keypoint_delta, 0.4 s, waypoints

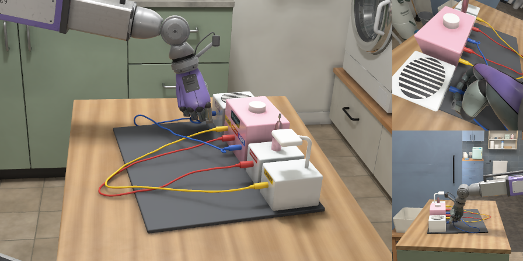R 53 634 1362, 26 87 42, 18 38 -91, 0, tips 15 35 107, 20 54 102, 7 32 70, -8 29 64, -17 31 57. Base. Camera 675, 2 44 90, 100 -4 0

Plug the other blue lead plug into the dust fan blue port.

R496493531516520443519509431t505519485i504482486m500500500r500500498l501500501 B500500500
